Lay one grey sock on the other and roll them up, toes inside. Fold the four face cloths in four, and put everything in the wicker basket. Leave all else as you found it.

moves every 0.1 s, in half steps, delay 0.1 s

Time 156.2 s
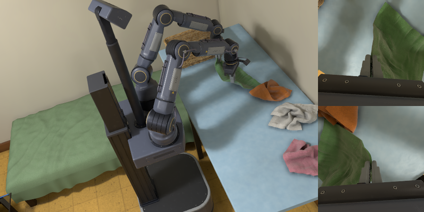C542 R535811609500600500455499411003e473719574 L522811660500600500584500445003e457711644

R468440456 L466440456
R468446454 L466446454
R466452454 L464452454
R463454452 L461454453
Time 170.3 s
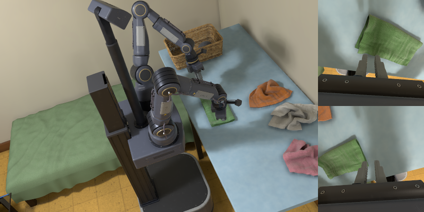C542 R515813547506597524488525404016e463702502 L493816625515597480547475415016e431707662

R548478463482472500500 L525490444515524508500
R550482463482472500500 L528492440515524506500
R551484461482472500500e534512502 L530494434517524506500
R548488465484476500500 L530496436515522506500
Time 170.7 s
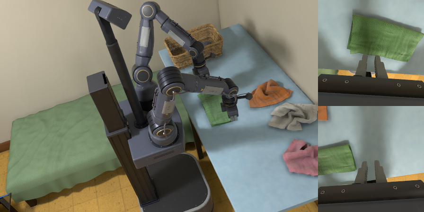C542 R526808539502599512508512401016e467704504 L498814614506599490532488406016e444709656

R542492470486480500500 L527498442511518507500
R534494479488484500500 L520498455509514505500
R522496485492490499500 L512498470506508501500
R509498493496494501500 L506498485502504500500
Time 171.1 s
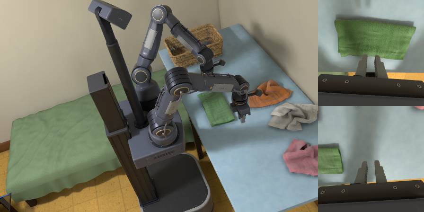C542 R535806532500600502524502403016e474706504 L504814601501600499519499402016e457712648

L501500494500502500500
L498500500
hold
hold
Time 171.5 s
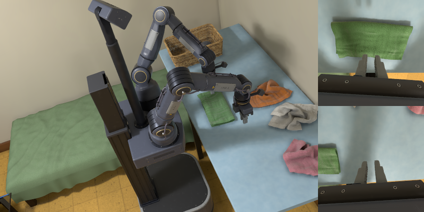C542 R537806531500600500527500404016e475706505 L505814599500600500517500401016e459713646

hold
hold
R498498502 L496498503
hold
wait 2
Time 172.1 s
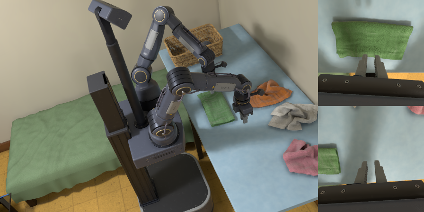C542 R537806531500600500526500404016e475706505 L505814599500600500517500401016e459713646

L502514502500500500540
L506532501500498500540
L510550503500498500540
L512560502500498500540e542532495
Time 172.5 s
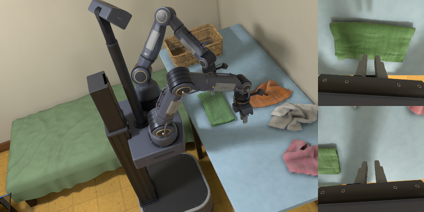C542 R537806531500600500526500404016e475706505 L506819600500600500518500402016e461714646

L510568503500498500540e546536494
L506570503500498500540e545536490
L502570502500498498540
L500566500500498498540
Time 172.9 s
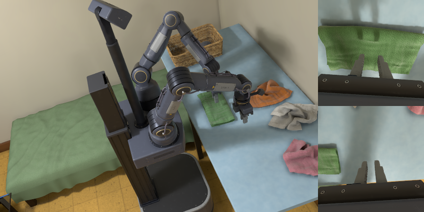C542 R537806531500600500526500404016e475706505 L509833600500600500519500402038e470721644

L498554500
L498538500500500500500
L498520500
hold
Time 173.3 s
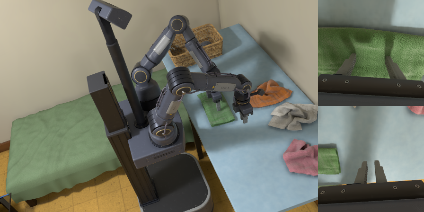C542 R537806531500600500526500404016e475706505 L509844600500600500520500402070e477726641

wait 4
L498502500
L498504500
hold
hold
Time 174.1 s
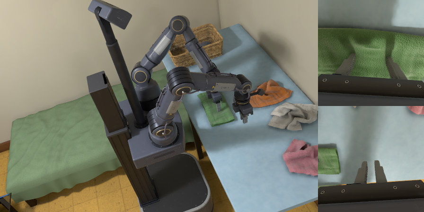C542 R537806531500600500526500404016e475706505 L509845600500600500520500402070e477727641

L498504500
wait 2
L498502500500500500493
hold
L498504500
L498504500500500500504
hold
L498504502500500500493
hold
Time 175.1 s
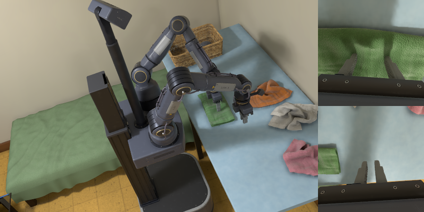C542 R537806531500600500526500404016e475706505 L509845600500600500520500402064e477727640

hold
L496504503500500500493
L496504503500500500493
L496504503500500500493
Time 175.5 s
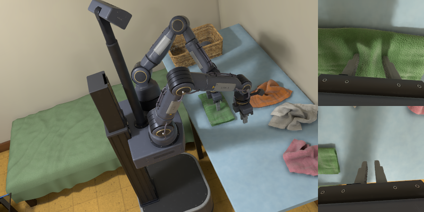C542 R537806531500600500526500404016e475706505 L509845600500600500520500402050e477727641

L496504503500500500493
L498504502500500500493
L498504502500500500493
L496506503500500500493
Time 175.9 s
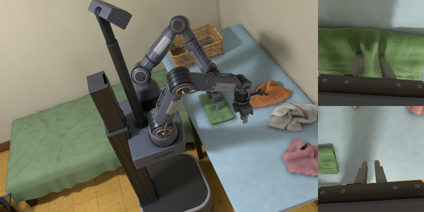C542 R537806531500600500526500404016e475706505 L509845600500600500520500402037e477727641

L496504503500500500493
L496504501500500502493
L496506501500500502493
L496504503500500500493
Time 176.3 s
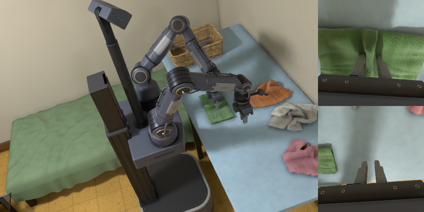C542 R537806531500600500526500404016e475706505 L509845600500600500520500402024e477727641

L496504503502500500493
L496504503502500500493
L496504503500500500493
hold
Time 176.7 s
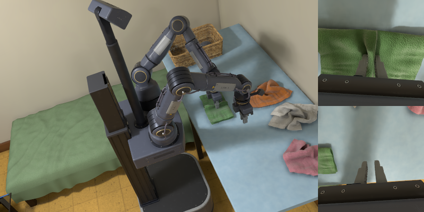C542 R537806531500600500526500404016e475706505 L509845600501600500520500402014e477727640

L496506503500500502495
hold
L496504503
hold
L496504503500500500495
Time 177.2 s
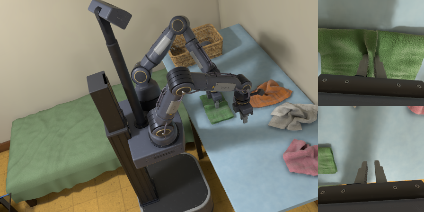C542 R537806531500600500526500404016e475706505 L509845600500600500520500402012e477727641

L496504503500500500504
L496504503500500500504
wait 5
L496506503
hold
hold
L498492500
L496480501
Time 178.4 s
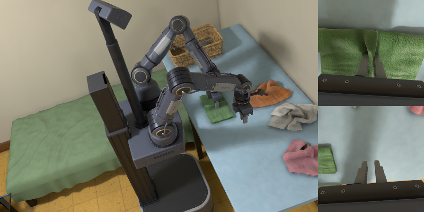C542 R537806531500600500526500404016e475706505 L509845600500600500520500402012e477727641

L496466501
L496450501
L498438500502500500500
L498430502
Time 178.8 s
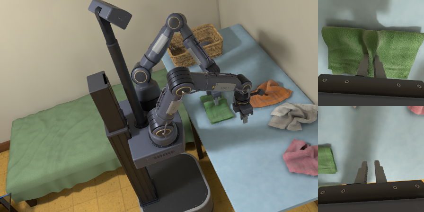C542 R537806531500600500526500404016e475706505 L509836600500600500520500402012e474723642

L496428503500504502500
L495428507500508502500
L494430515500510500500
L491430523500512500500
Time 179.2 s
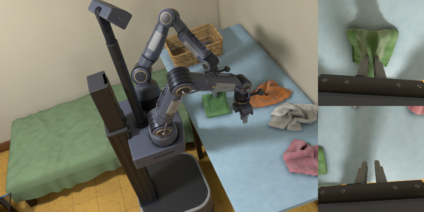C542 R537806531500600500526500404016e475706505 L508821601500600501516501401012e465717645

L490432528500514500500
L490432532500514500500e455482528
L490436534500516500500
L492440533500518500500
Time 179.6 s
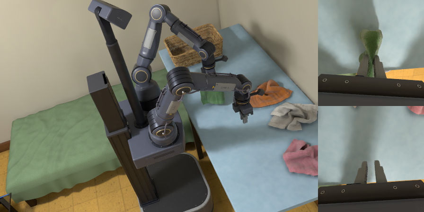C542 R537806531500600500526500404016e475706505 L507806607500600500506500400012e455711651

L494444533500524500500
L497446535500530500500
L497448537502534502500
L495448537502534502500
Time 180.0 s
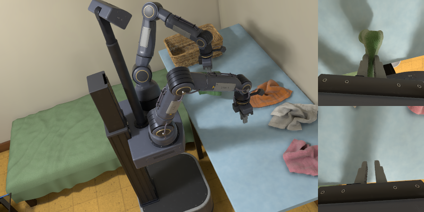C542 R537806531500600500526500404016e475706505 L506795615500600500486500401012e446708655

L495450541500534500500
L496454543500532500500
L495460539500528500500
L497466535500526500500
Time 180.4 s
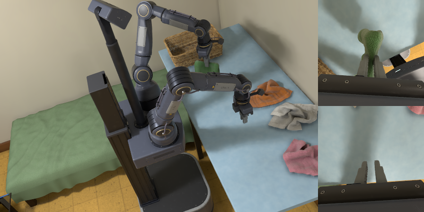C542 R537806531500600500526500404016e475706505 L505784623500600501463500407012e439707658

L497474527500522500500
L499484520500514500500
L497492510
L496496503502502500500
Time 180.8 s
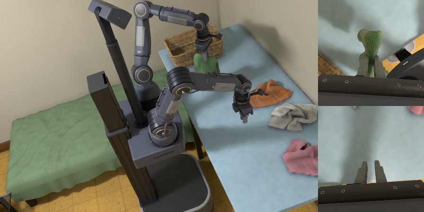C542 R537806531500600500526500404016e475706505 L505780628500600500451500413012e435706659

hold
hold
hold
hold
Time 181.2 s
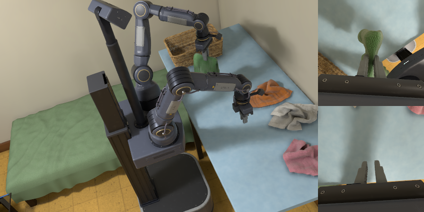C542 R537806531500600500526500404016e475706505 L505779628500600501450501413012e435706659

hold
hold
hold
hold
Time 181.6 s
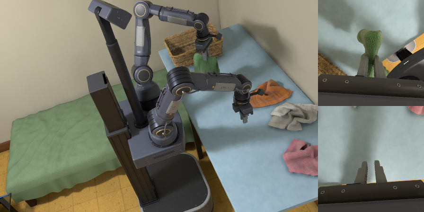C542 R537806531500600500526500404016e475706505 L505780628500600501450501413012e435706659

hold
hold
hold
L498498502
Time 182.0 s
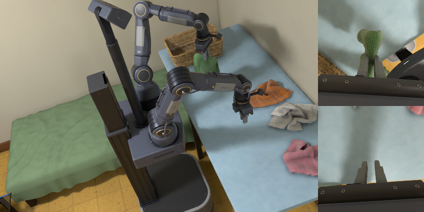C542 R537806531500600500526500404016e475706505 L505780628500600501450501413012e435706659

L496498513498504500500
L491496525498506500500
L485494542500510500500
L479492557500514500500
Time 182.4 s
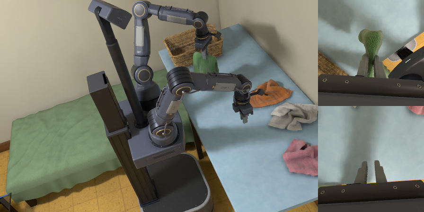C542 R537806531500600500526500404016e475706505 L504779632500600500448500415012e433706659

L475492570498518502500
L474492576498518502500
L472492582498520502500
L470492581498520502504
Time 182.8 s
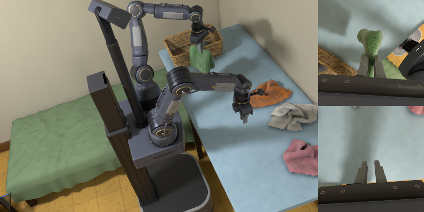C542 R537806531500600500526500404016e475706505 L499778647499600499437498422011e425705660

L470496581500520500500
L470496579500522500500
L468496577498522502500
L468496579498520502500
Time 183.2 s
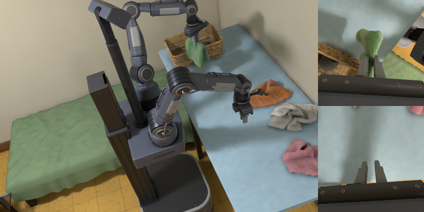C542 R537806531500600500526500404016e475706505 L493777665498600498426497433011e418704660

L468498579500520502500
L468500579500520502500
L466500577498520502500
L464500579498520502500
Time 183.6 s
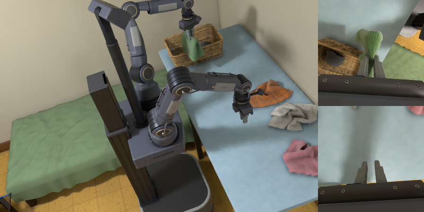C542 R537806531500600500526500404016e475706505 L487777682495600497417495445011e416704660

L460500582499518504500
L457504584497516506500e506514528
L451508591497516508500
L450510593497516508504
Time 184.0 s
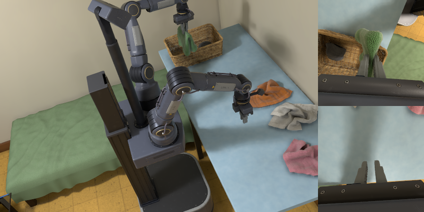C542 R537806531500600500526500404016e475706505 L478778700491600495411490456011e416706664

L451512589497516508500
L454516583497514508500
L460520568499514508500
L467522555497514508500
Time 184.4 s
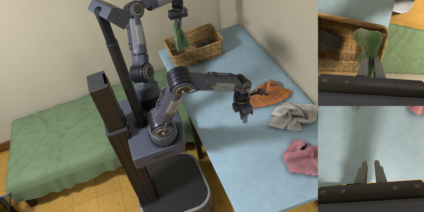C542 R537806532500600500526500404016e475706505 L469781719484599494407483467010e419710671

L476526535497512510500
L486536520498508512504
L491554509496504515500
L493572505496502517500
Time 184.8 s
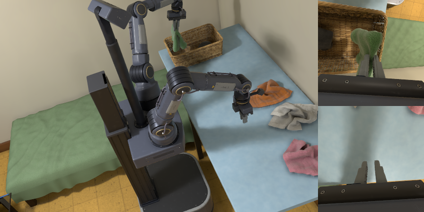C542 R537806532500600500526500404016e475706505 L465788726476597493407475474008e422715677

L492580503496502517500
L494574501498500512500
L496558499499500508500
L498540498499500506500
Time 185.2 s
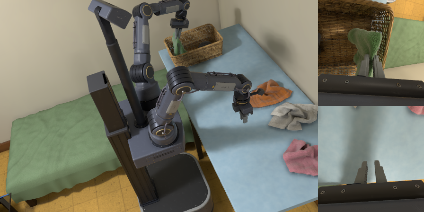C542 R537806532500600500526500404016e475706505 L463805727466594490410465475008e427722683

L497520496499500504500
hold
L498498498
hold
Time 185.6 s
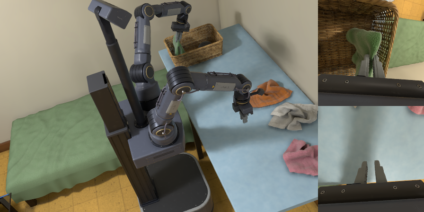C542 R537806532500600500526500404016e475706505 L463809727464593490410463476008e429725685

hold
hold
L499496496
hold
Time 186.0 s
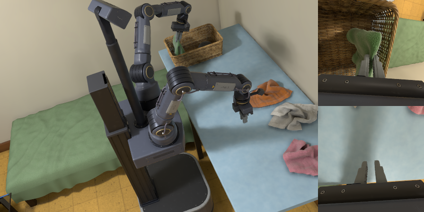C542 R537806532500600500526500404016e475706505 L463809727464593490410463476008e429725685

hold
hold
hold
L498506498500500502500
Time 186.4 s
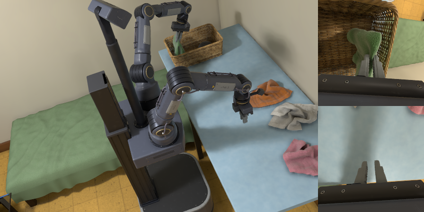C542 R537806532500600500526500404016e475706505 L463809727464593490410463476008e429725685

L500516498499500504500
L504526499499500506500
L508532501499500506500
L512536502499500506500e521534519
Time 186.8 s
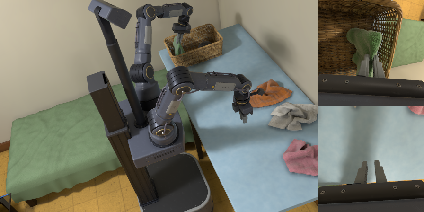C542 R537806532500600500526500404016e475706505 L464813727461592489412460476008e431727687

L519536506499500508500
L529530508499500508500
L540528509499502506500
L541526509499502506500
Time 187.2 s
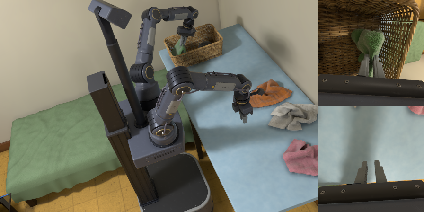C542 R537806532500600500526500404016e475706505 L470820729457589488414455477008e438735691

L538528509499500506500
L535530507
L535534507501500504500
L531536506501500506500
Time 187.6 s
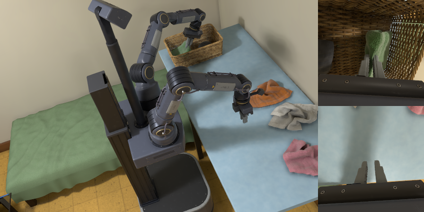C542 R537806532500600500526500404016e475706505 L478827731454588487415452477008e447745693

L525540505
L515538504500500502500
L510534503
L506526501
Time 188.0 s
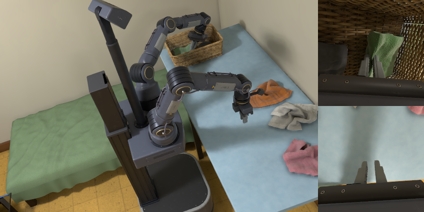C542 R537806532500600500526500404016e475706505 L483836732451586487417450477008e454756693

L502518500
L500508498
hold
hold
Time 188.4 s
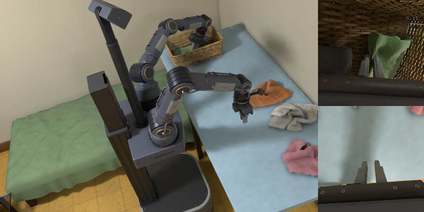C542 R537806532500600500526500404016e475706505 L484839732451586487417450477008e456760694

hold
L498500498500500500518
hold
hold
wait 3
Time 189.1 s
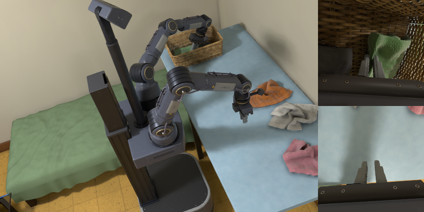C542 R537806532500600500526500404016e475706505 L484839732451586487417450477008e456760694

hold
hold
hold
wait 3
L510488501
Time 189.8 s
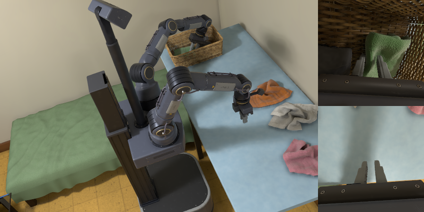C542 R537806532500600500526500404016e475706505 L484839732451586487417450477026e456760694

L519478504
L523468505500500498500
L521456505501500496500
L512440500504500483500
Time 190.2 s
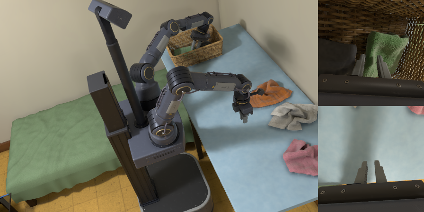C542 R537806532500600500526500404016e475706505 L488835734452587487416450477026e459761692

L501430496507500473500
L489422493508500467500
L485424492508500467500
L481428496506500471500
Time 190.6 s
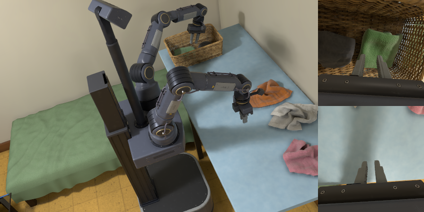C542 R537806532500600500526500404016e475706505 L488820733470595492408469476026e449745692

L476430501507500475500
L467436506505500479500e431448485
L459438509505500479500
L455444512505500479500
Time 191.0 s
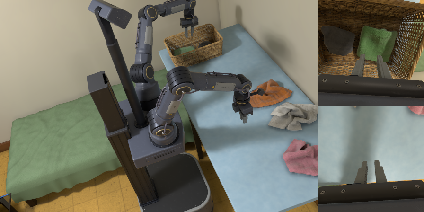C542 R537806532500600500526500404016e475706505 L483806734487599496404487475026e433730688

L457454512504500481500
L467466510502500488500
L475476507503500492500
L486488502
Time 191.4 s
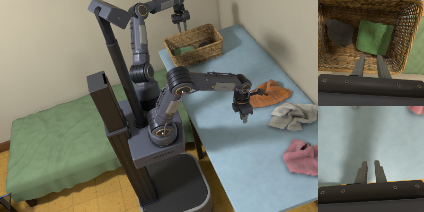C542 R537806532500600500526500404016e475706505 L475797737499600499403499474026e422721684

L494496499
hold
L498498498
L497498496500498500526
